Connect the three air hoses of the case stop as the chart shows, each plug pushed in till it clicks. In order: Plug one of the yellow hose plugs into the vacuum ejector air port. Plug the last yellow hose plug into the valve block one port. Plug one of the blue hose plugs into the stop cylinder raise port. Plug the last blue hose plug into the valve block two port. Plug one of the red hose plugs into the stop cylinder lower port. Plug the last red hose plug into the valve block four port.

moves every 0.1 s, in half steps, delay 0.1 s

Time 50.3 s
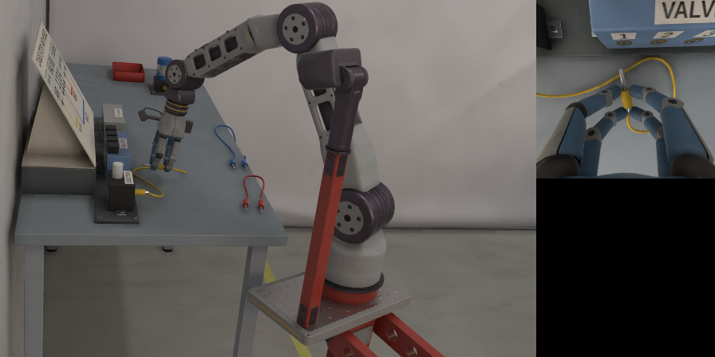C522 R449673682483598496476500597009t519487646i518512646m482513647r482495646e528565639

hold
R495500498502504495500
R488498497504508489500
R482498495504510485500
R482498495504512485500
R480500494503514483500
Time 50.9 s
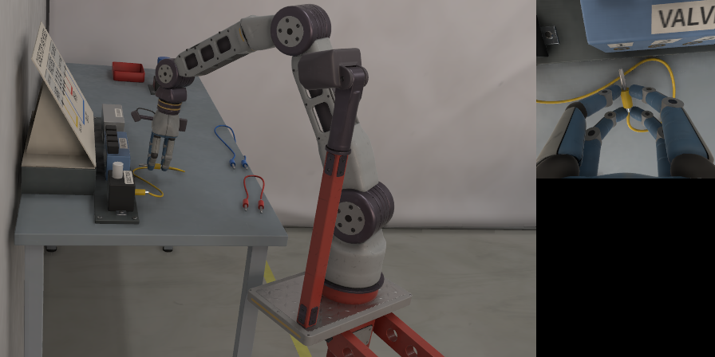C522 R446673681492600499484499599009t519487646i518512646m482513647r482496646e523567639

R480500494503512483500
R480500494501508488500
R480498494501506493500
R478500495
R478500495
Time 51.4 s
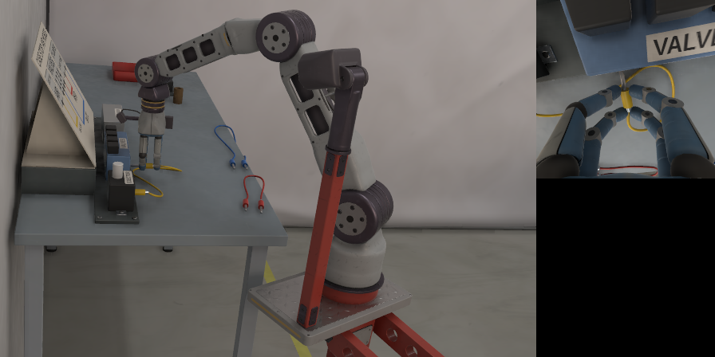C522 R442673680502600501491499600009t519487646i518512646m482513647r482496646e517571639

R480500496500496500500
R483500497500494500500
R486500498500492500500
R484500499498492501500
R486498498
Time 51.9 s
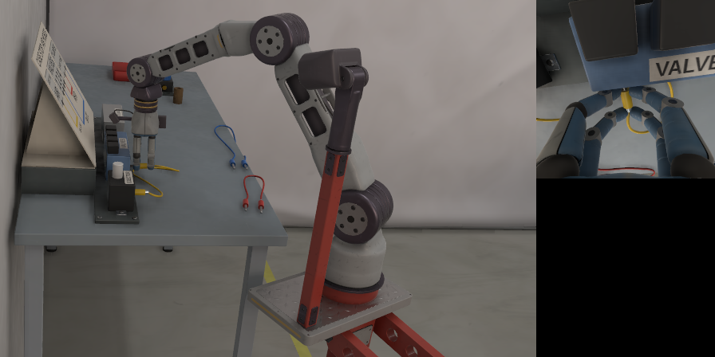C522 R438673679503600501486500599009t518487646i518512646m482513647r482496646e513573639

hold
hold
hold
R496500500t500518491r500526484
R500500500t500513494i500481491m500478489r500518490
R500498500t500503498i500494497m500493496r500501497
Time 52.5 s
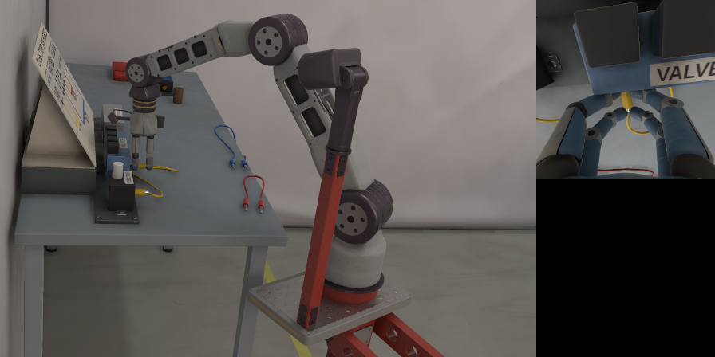C522 R437673679502600500486500599009t518488646i518512646m482513647r482495646e513574639

R501498502t500495500i500504500m500503499r500488500
R511500504502496499500t500495501i500505501m500505500r500487501
R525500506501492497500t500495501i500506501m500507501r500488501
R537500509502490495500t500498501i500504501m500504501r500494501
R541500512501490493500i500501500m500501500r500499500
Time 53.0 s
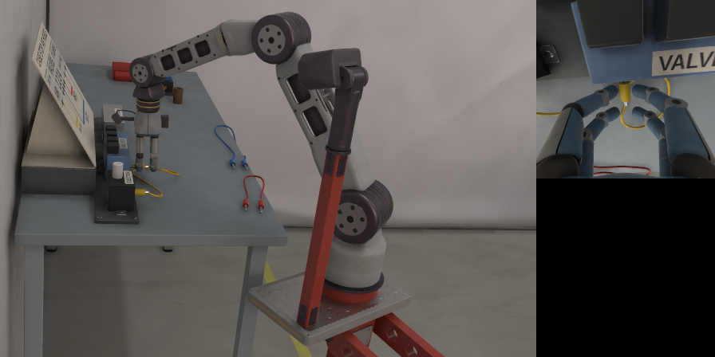C522 R442673680504600502481499598021t519481647i518518647m482518647r482481647e516572639

R535498510501492493500
R527500507500494496500
R515500504
R505500502499498498500
hold
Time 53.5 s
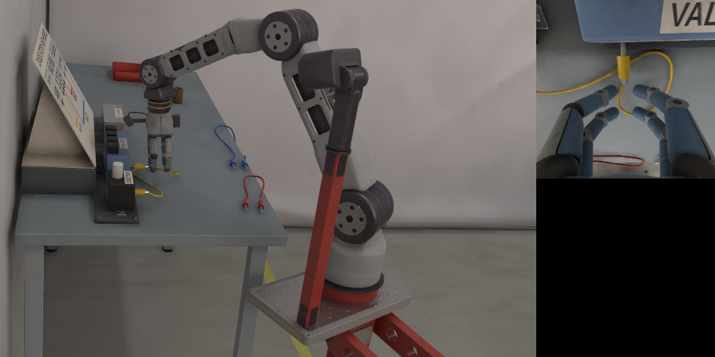C522 R448673682507600502476500597020t519482647i518518647m482518647r482482647e518570639

hold
R497500499t500503500i500498500m500498500r500502500
Rt500506500i500495500m500495500r500505500
Rt500506500i500495500r500505500
Rt500506499i500495500m500495500r500505500
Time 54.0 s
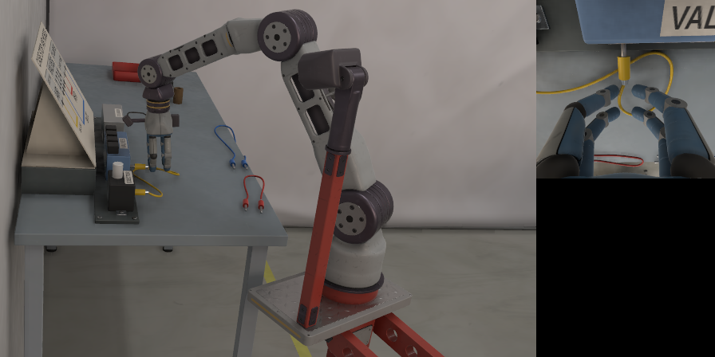C522 R448673682508600502476500597014t519485647i518516647m482515647r482484647e518571639

Rt500507499i500495500m500495500r500505500
Rt500507499i500495500m500495500r500505500
Ri500495500m500495500r500506500
Rt500506499i500495500m500495500r500506500
R498500501t500502499i500494500m500495500r500506500
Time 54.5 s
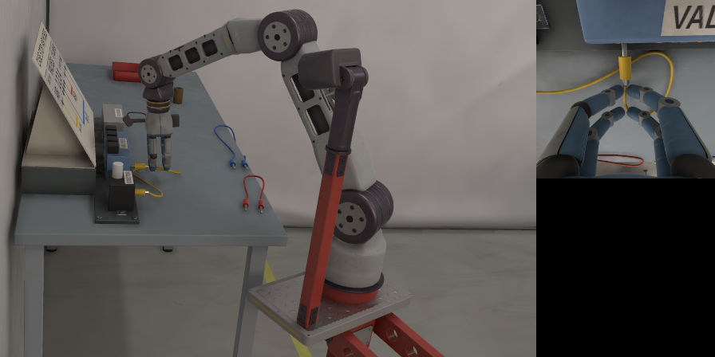C522 R448673682508600502476500597003t518490647i518509647m482508647r482492647e518571639

Ri500494500m500495500r500506500
Ri500493499m500494499r500507499
R497502499t500505498i500496498m500496498r500504498
R492502497t500516493i500482490m500482490r500519489
R482502495t500526487i500469480m500468480r500532479
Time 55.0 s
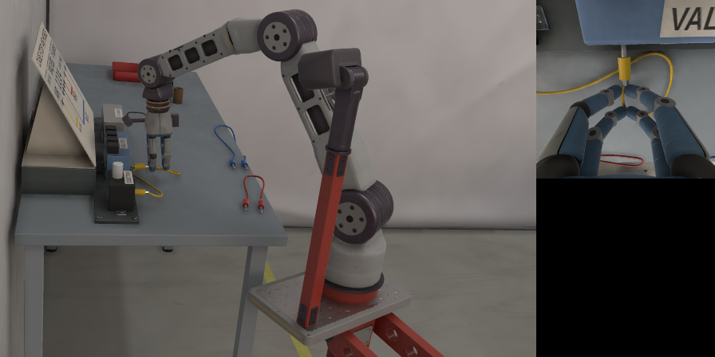C522 R447673682508600502476500597001t518489648i518506648m482506647r482495648e517571639

R475500494t500532481i500460471m500461471r500539470
R472500491
R465498492
R463498491m500462472
R473500493
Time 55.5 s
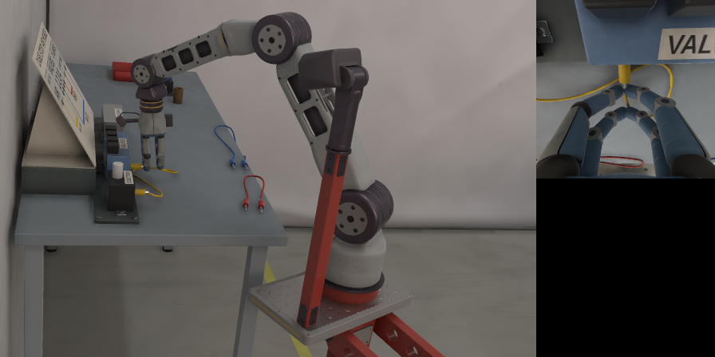C522 R443673681509600502476500597000t518490648i518506647m482505647r482496647e515573640

hold
hold
R482500495
hold
R482500495
R482500495
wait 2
R489500496t501527483i500465475m500466476r500534475
R495500498t501514492i500482488m500483489r500516489
R495498498t500497498i500505498m500505498r500494498
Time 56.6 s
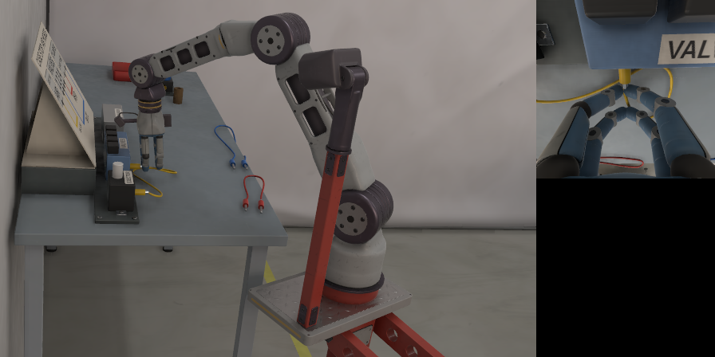C522 R444673681509600502476500597000t518490647i518506647m482505647r482496647e514573639

R493496499t500491499i500513500m500514500r500485500
R493480499t501490500i500515500
R502462499i500513501
R521448508500498500500t500498500i500505500
R540448519500492500500i500500501
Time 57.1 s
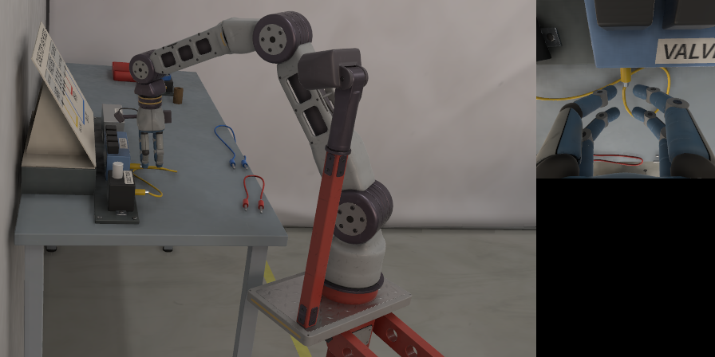C522 R444668681508600502475500597025t519480646i518521646m482518646r482481647e518570638

R558470544500470500500t500501500i500498500
R567494570499448503500
R570508585498436501500
R570512587498434501500
R570514587498434501500
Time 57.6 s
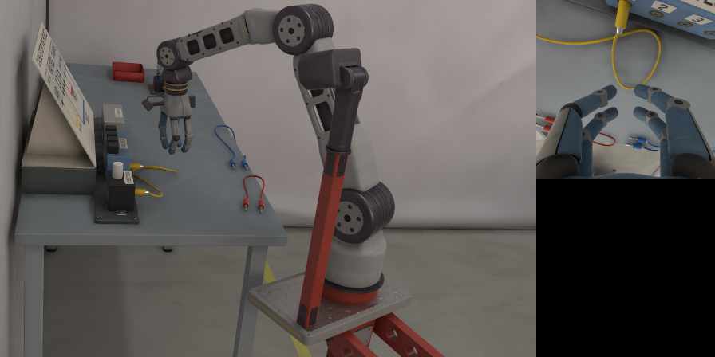C522 R458663695506600504445500583023t519481646i518520647m482519646r482481647e527566641

R570512587498434501500
R570514585500432500500
R570514585500432500500
R570512585498434501500
R567512584498436501500
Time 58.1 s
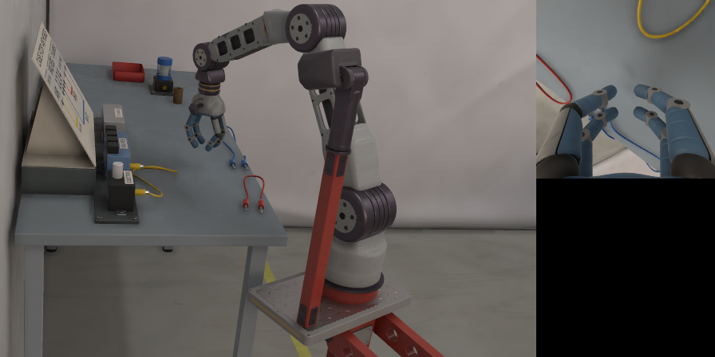C522 R479667720501600505405500530023t519481646i518520647m482519646r482481647e535567653

R561512575500442500500
R551510563500450500500
R537508547499462498500
R526506532499474498500
R512502517
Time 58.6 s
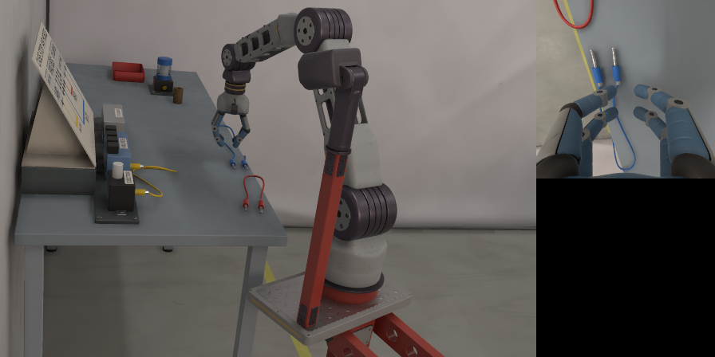C522 R492669737499600504401500487023t519481646i518520647m482519646r482481647e539570661

hold
hold
hold
hold
R503510488
R505522473497500499500
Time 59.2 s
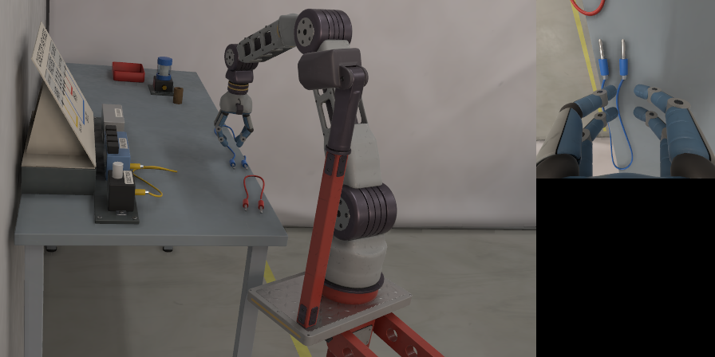C522 R494670739499600504402500482023t519481646i518520647m482519646r482481647e539570662

R506530464496500500500
R505536463496502500500
R505534472496502500500
R503532483
R501528493
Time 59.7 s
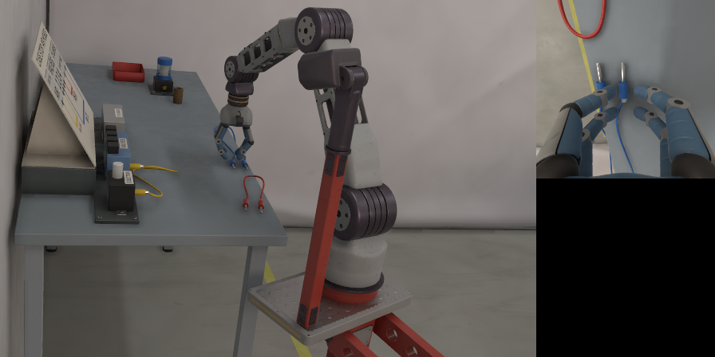C522 R495678730500600501401500483023t519481646i518520647m482519646r482481647e539569660

R499522498
R500512500
R500504500
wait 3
Rt500503500i500497500m500497500r500503500
Rt500504500i500496500m500496500r500505500
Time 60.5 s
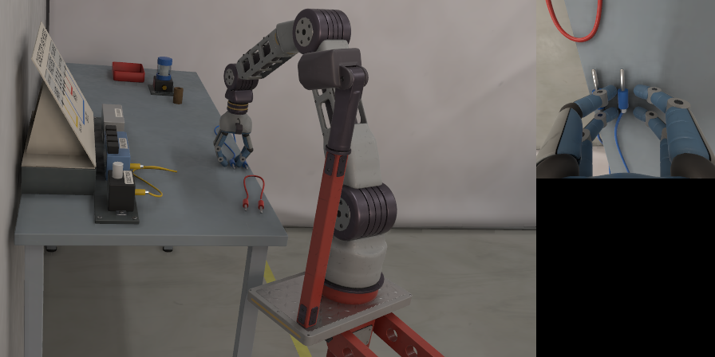C522 R495682730500600501401500483022t519481646i518519646m482519646r482481646e538570661

Rt500504500i500496500m500496500
Rt500504500i500496500m500496500r500505500
Rt500504500i500496500m500496500r500505500
Rt500504500i500496500m500496500r500505500
Rt500499500i500501500m500496500r500505500
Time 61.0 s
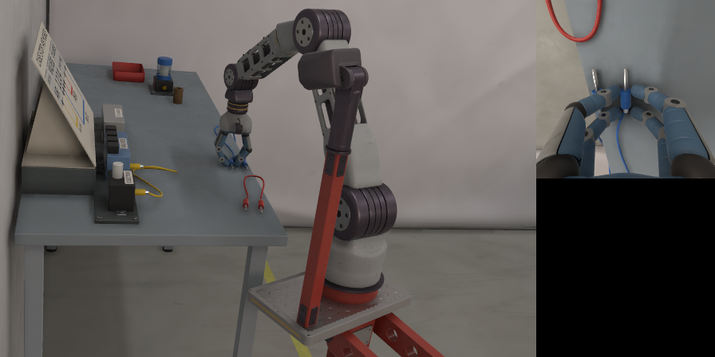C522 R495682730500600501401500483013t519486647i518515646m482514646r482487646e538570661

Rm500495500r500505500
Rm500501500r500505500
Rm500501500r500506500
Rr500507499
Rr500507499
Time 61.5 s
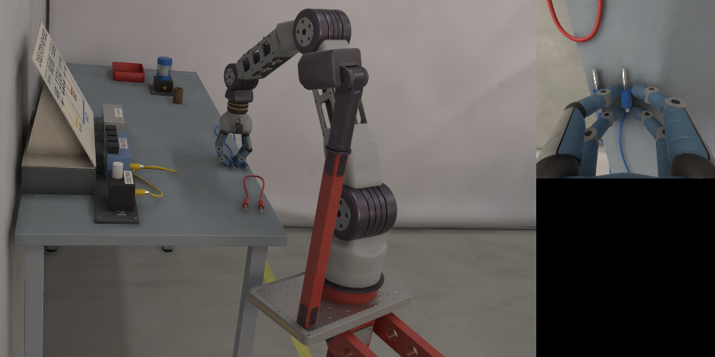C522 R495682730500600501401500483015t519485647i518516646m482514647r482491647e538570661

Rr500507499
Rr500507499
Rt500504499i500495499m500493498r500507497
Rt500511495i500484494m500482492r500517491
Rt500518492i500475488m500472486r500526484
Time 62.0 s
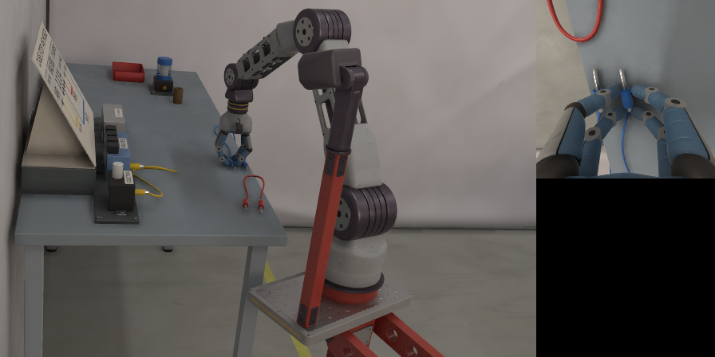C522 R495682730500600501401500483014t519485647i518515646m482515647r482495648e539570661

Rt500519491i500474486m500470484r500528482
R497492499i500475487m500470485r500527483
R493474499498504501500
R472462495498512505500
R441468487497524512500
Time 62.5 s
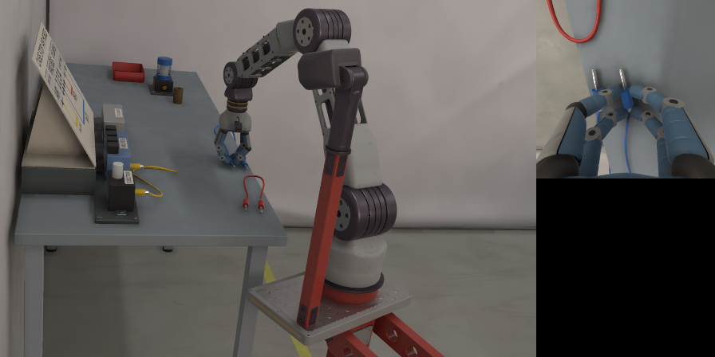C522 R494678729499600500401499485009t519488646i518513646m482514647r482496646e539569660

R419480482497534517500
R407492479496540520500
R401498481497544523500
R401500490500546524500
R408498507503548525500
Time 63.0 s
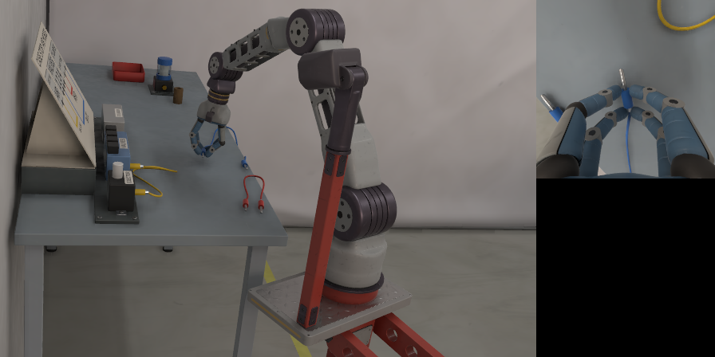C522 R470675725482598501404482520009t519488646i518513646m482514647r482496646e533571658

R418496529504548527500
R431492551505548526500
R444490574509548524500
R455488589511546524500
R462488594512546521500
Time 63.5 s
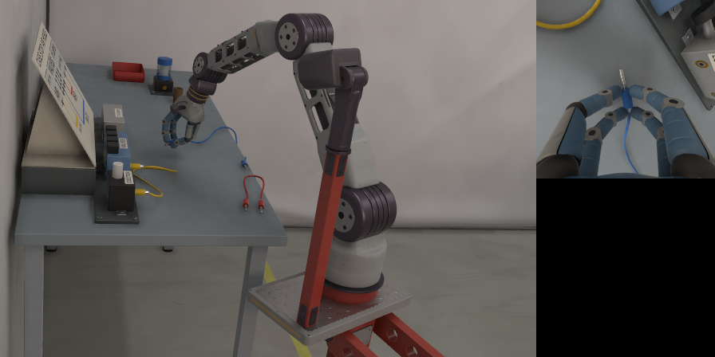C522 R451673735465592515425463554009t519488646i518513646m482514647r482496646e528574660

R465488597514544520500
R464488598517544518500
R464488598518544516500
R460492595517544514500
R455500580517540512500
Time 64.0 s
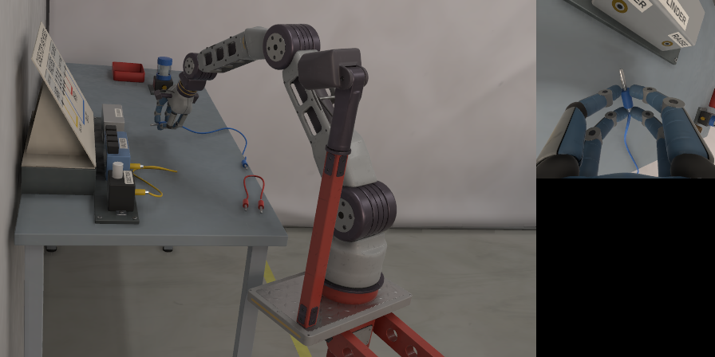C522 R441669761461583541459445573009t519488646i518513646m482514647r482496646e522583668

R446514555513530509500
R446522531510518507500
R459524512506508504500
R475516498
R490508498
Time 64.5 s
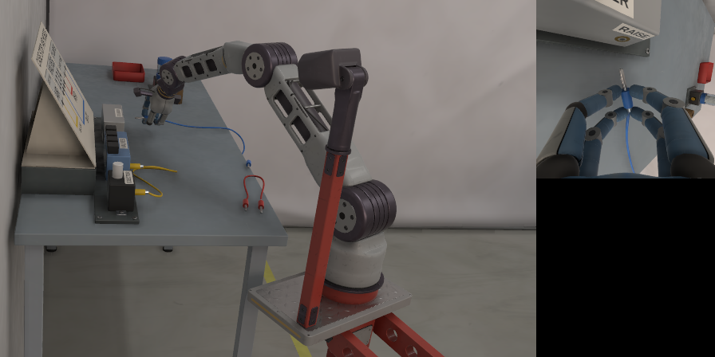C522 R428672774467576556481436575009t519488646i518513646m482514647r482496646e511597673

R498502501502500499500
hold
hold
hold
hold
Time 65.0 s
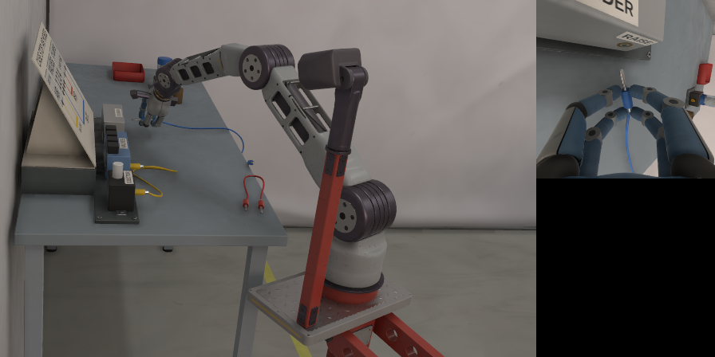C522 R427673774467575557481435574009t519488646i518513646m482514647r482496646e510598673

hold
hold
hold
R495500498499506498500
R489500496501512497500
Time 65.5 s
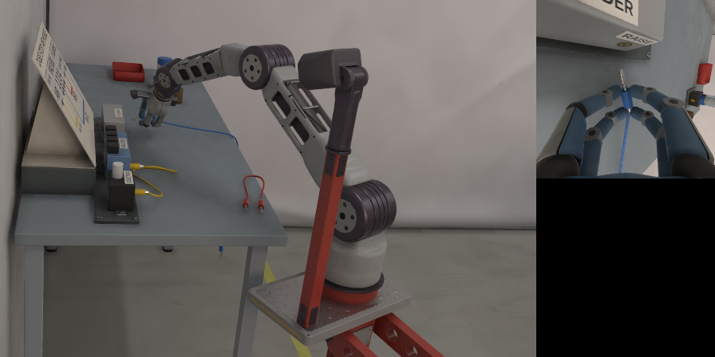C522 R427673774468575557482436574009t519488646i518513646m482514647r482496646e509598673

R484502494501516497500
R484500494500518496500
R484502494500520496500
R482500495502518495500
R482502495500516496500
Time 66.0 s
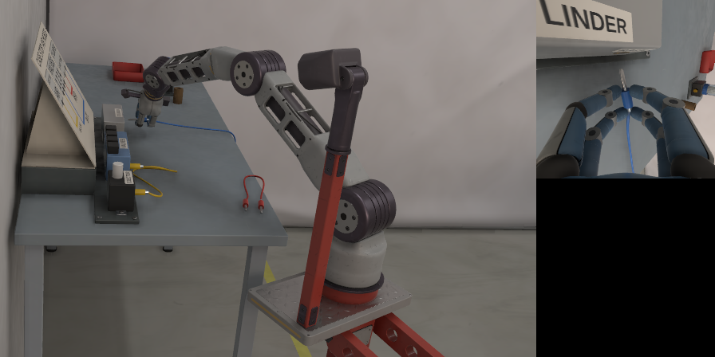C522 R424673773478576561490436576009t519488646i518513645m482514647r482496646e504602672

R480500496500514496500
R480500494501510497500
R480500494
R482500495500500500500
R482500495499498498500
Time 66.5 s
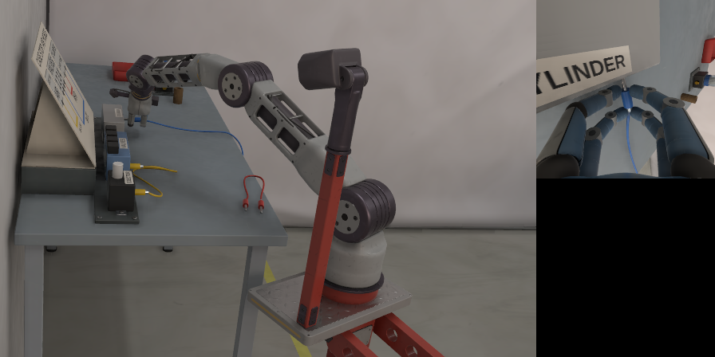C522 R419674771487576563496436577009t519488646i518512645m482514647r482496646e498610671

R486500498501496497500
R486498498503494497500
R485498496502494495500
R483498497500494496500
hold
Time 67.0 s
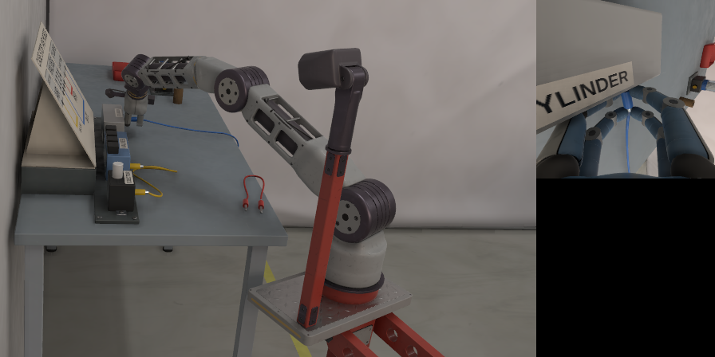C522 R417674771488576563492436576009t518488646i518512645m482514647r482496646e496614672

hold
hold
hold
hold
hold
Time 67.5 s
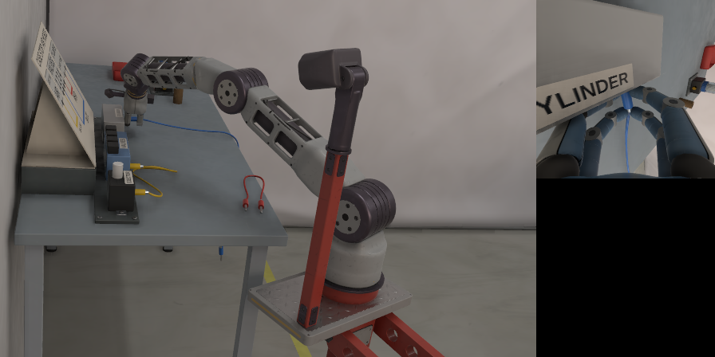C522 R416673771488577563491436576008t518488646i518512645m482514647r482496646e496614672

R495500498
R500498500
R491498500
R480498496
R477498493
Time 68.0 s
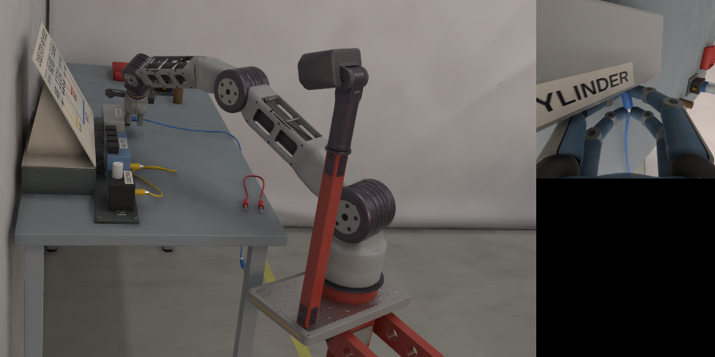C522 R417673771488577563490436576008t518488646i518512645m482514647r482496646e496614672

hold
hold
hold
hold
hold
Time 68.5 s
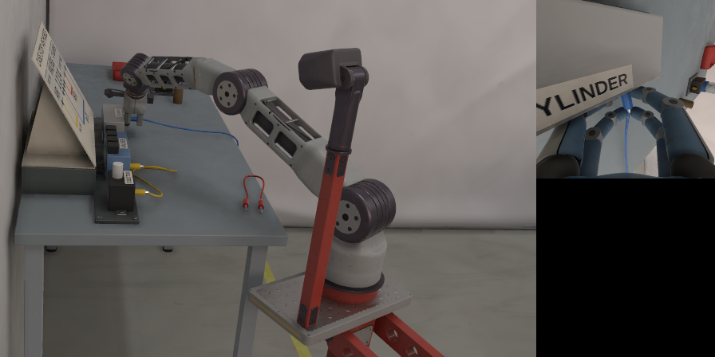C522 R416673771488577563490436576008t518488646i518512645m482514647r482496646e496615672

hold
hold
R495498498
R510498502501496502500
R525498506500492504500
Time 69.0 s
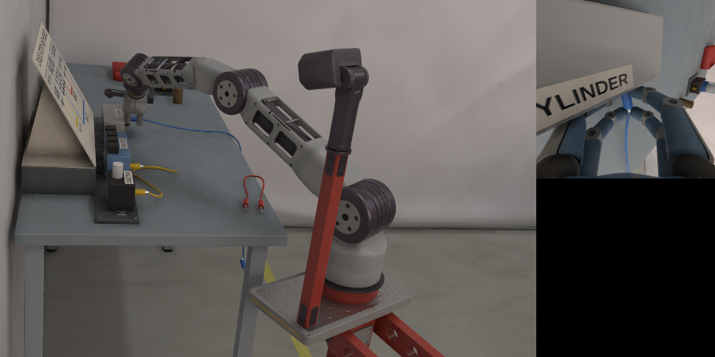C522 R416673771488577563490436576008t518488646i518512645m482514647r482496646e496614672

R537498509501488506500
R544500510498482510500
R542502509497476512500
R535500508496478511500
R525500506497484508500
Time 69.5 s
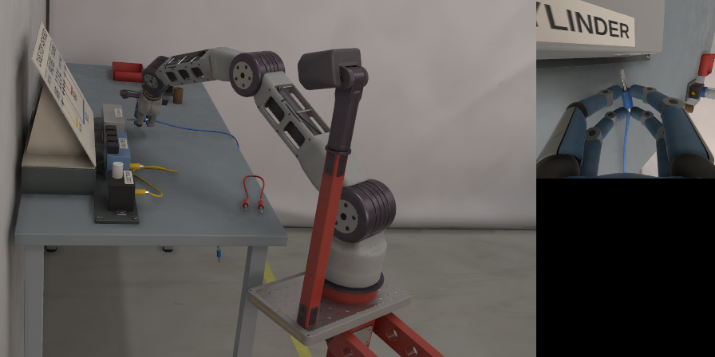C522 R425673773475576560485435575008t519488646i518513646m482513647r482496646e506601672

R513500505
hold
R500500500500498500500
hold
R500500500500500500500
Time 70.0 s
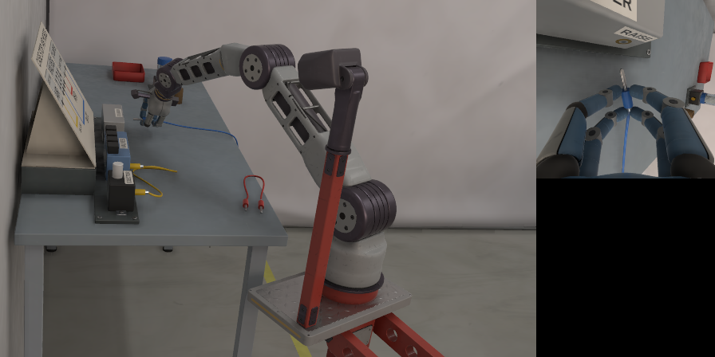C522 R428673774467575557481436574008t519488646i518513646m482513647r482496646e510597673

hold
hold
hold
hold
hold
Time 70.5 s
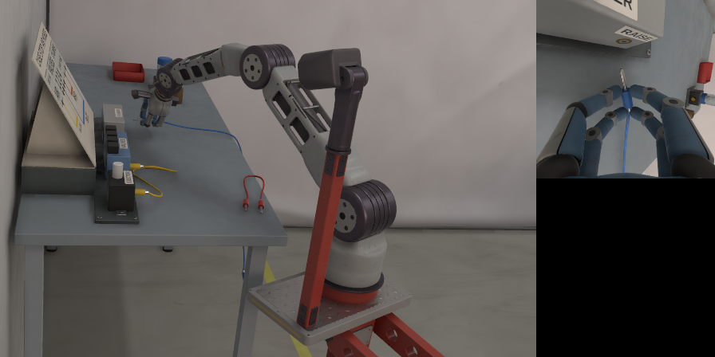C522 R428673774468575557482436574008t519488646i518513646m482513647r482496646e510597673

hold
R494498496499506498500
R489498494501512497500
R483500492502514495500
R483500492502516495500
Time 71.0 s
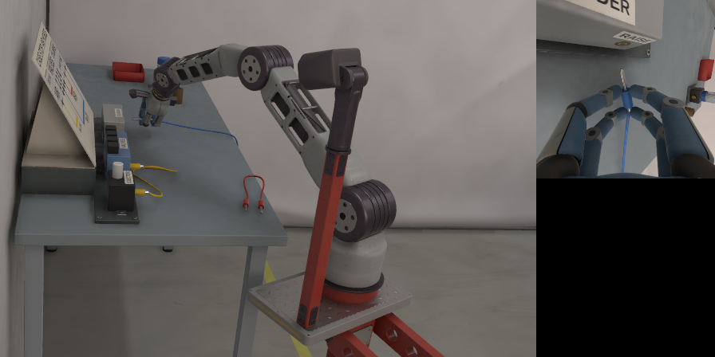C522 R427673774471576559484436575008t519488646i518513646m482513647r482496646e509599673

R483500492500516496500
R481498493500516496500
R482498495501516493500
R484500494501516493500
R481500493501510497500
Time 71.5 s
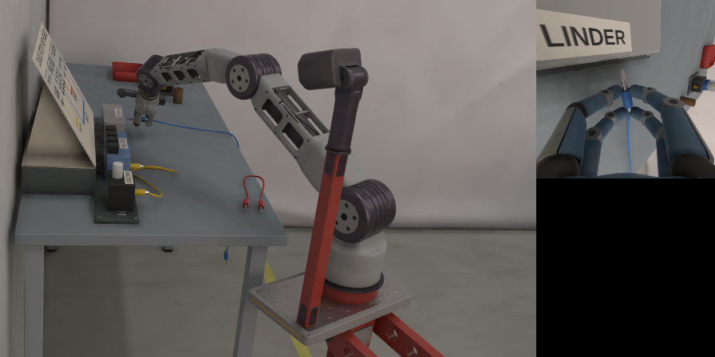C522 R423673772484576562492436576008t519488646i518513646m482513647r482496646e502605671

R480500494
R482500495500502500500
R483500497
R488498497
hold
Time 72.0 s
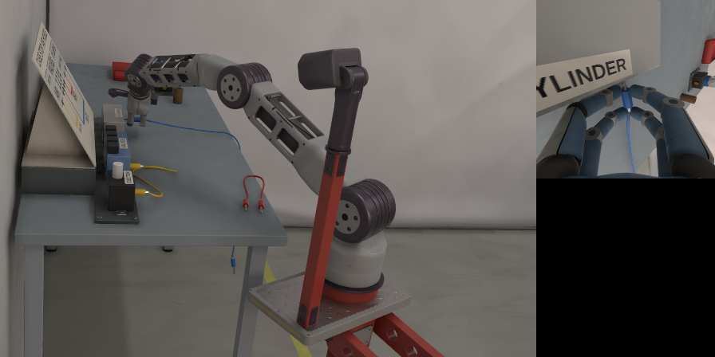C522 R418673771488577563495436577008t519488646i518513646m482513647r482496646e497612671

hold
R499498498
hold
R497498497500498500500
R490498498501498497500
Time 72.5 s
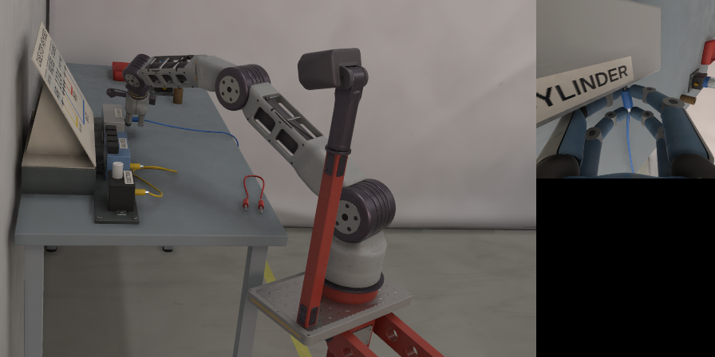C522 R418673771488577563495436577008t519488646i518513646m482513647r482496646e497612671

R486498498501496497500
R483498497501494497500
R484498494501494497500
hold
R487500495
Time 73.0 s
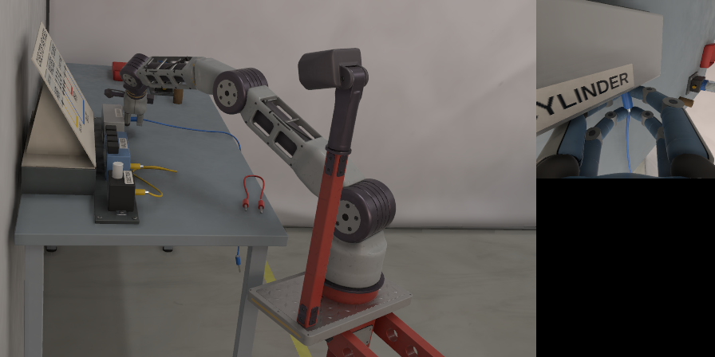C522 R416673771489577563491436576008t518488646i518512646m482513647r482496646e496614671

hold
hold
R492498497
hold
hold
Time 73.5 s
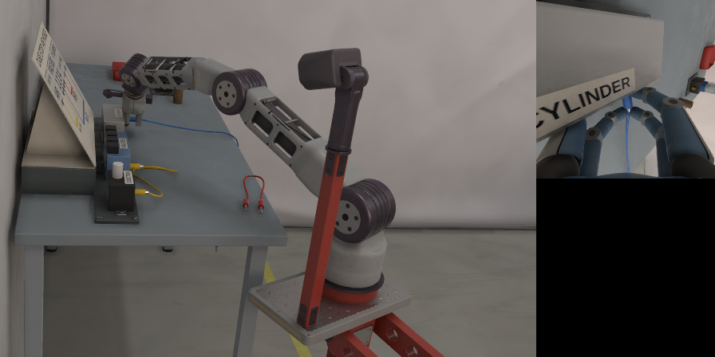C522 R416673771489576563490436576008t518488646i518512646m482513647r482496647e495615671

hold
hold
R497498497
R499498498t500512494i500482491m500478490r500518489
R499498498t500502499i500495498m500493497r500501497
